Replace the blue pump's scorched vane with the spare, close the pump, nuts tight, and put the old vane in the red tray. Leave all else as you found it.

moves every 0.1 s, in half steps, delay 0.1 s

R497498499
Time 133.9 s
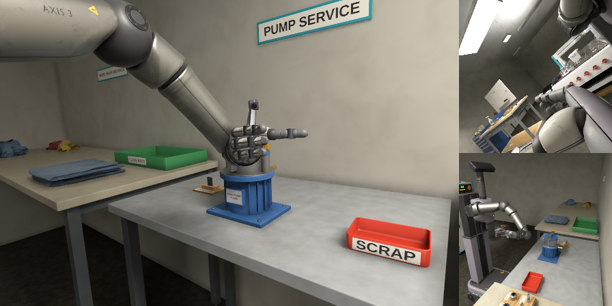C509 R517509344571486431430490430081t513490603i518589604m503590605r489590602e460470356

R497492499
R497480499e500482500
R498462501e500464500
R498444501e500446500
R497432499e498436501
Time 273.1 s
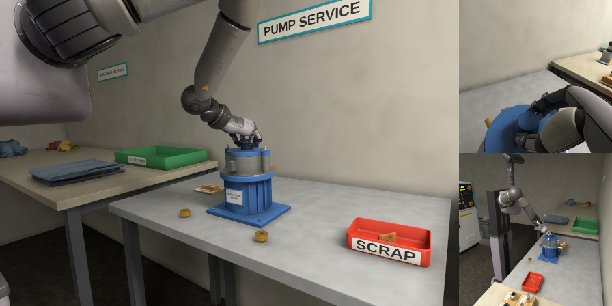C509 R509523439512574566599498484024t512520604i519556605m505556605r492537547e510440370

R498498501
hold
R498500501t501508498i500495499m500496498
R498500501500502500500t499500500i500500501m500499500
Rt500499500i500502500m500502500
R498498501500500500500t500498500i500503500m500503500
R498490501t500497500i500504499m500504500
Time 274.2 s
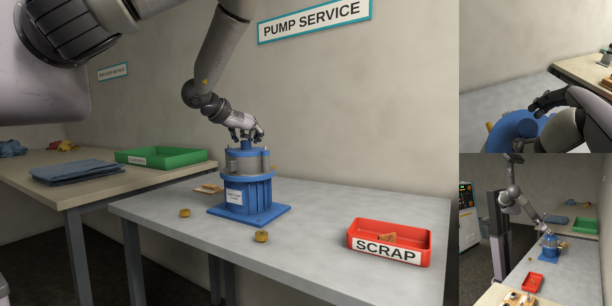C509 R510519439511574566599499485040t512512605i519565606m505565605r492536549e509437368

R442430547455428498500t500499500r500499504e449410485
R411456550450418495500r500499504
R391498540451420491500
R384540519458430487500
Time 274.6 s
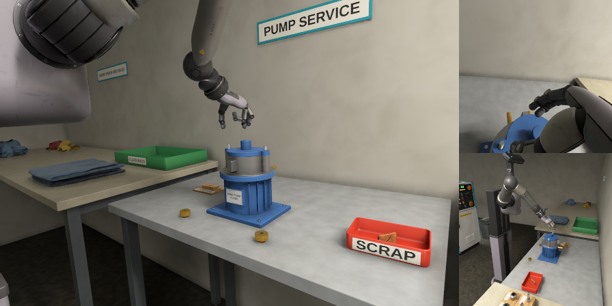C509 R499509445490589545597498525047t512509605i519569606m505568605r492534554e502424366

R388574499466440486500
R396592484472448486500t500501500
R403604475475454487500
R413610472479458486500
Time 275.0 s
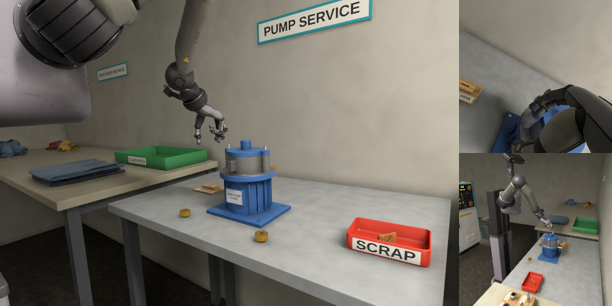C509 R481521444486597522582499557047t512510605i519569606m505568605r492534555e496422380

R419616470480460485500e490582604
R429620471482460483500e490596598
R438624472484460482500e481604595
R453616478486462483500e474598582
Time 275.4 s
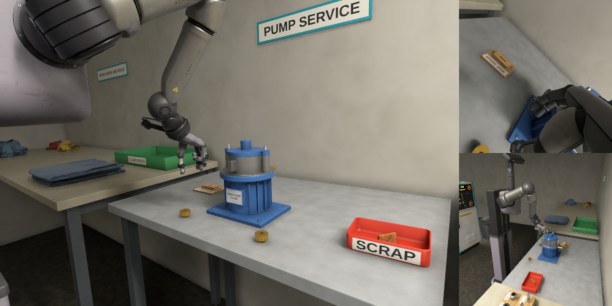C509 R470538439491599509569500573046t512510605i519569606m505568605r492534555e495434397

R468596485489466485500e473582564
R480568492492476488500
hold
hold
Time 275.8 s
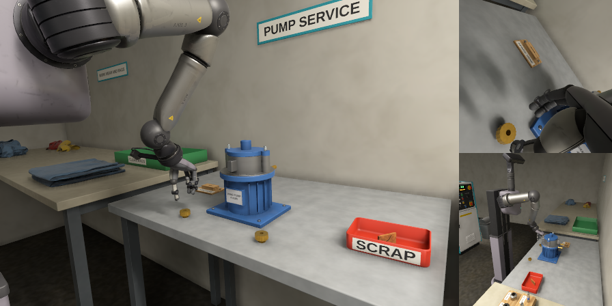C509 R464556436500600500552500585046t512510605i519569606m505568605r492534555e490448409

R499502498
R499500498
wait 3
R500500500
hold
hold
R497518499500498500500
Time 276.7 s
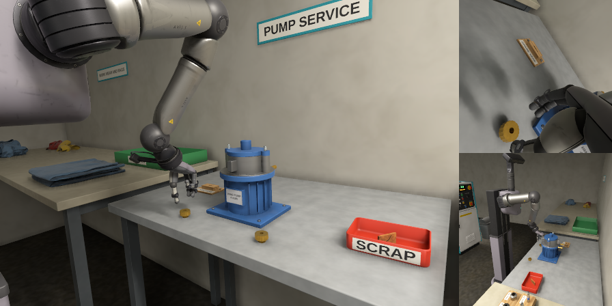C509 R464558436500600500551500586046t512510605i519569606m505568605r492534555e490450410

R497534499
R497546499
R498546501
R498542501
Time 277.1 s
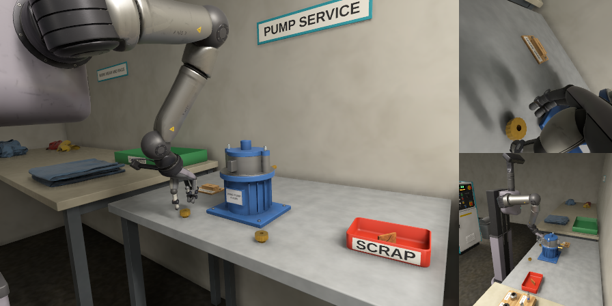C509 R464562435500600500551500586046t512510605i519569606m505568605r492534555e490454411

R498534501
R497522499
hold
R498504501
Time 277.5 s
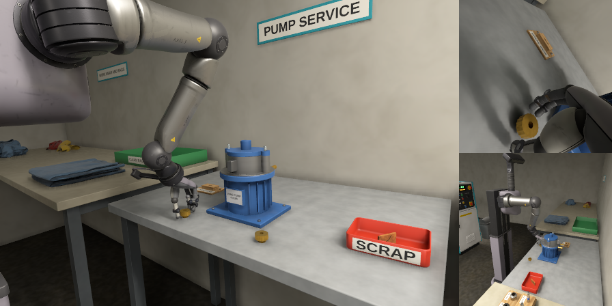C509 R464568436500600500550500586046t512510605i519569606m505568605r492534555e489460412

hold
R498500501
hold
Rt500505500i500495500m501495500
hold
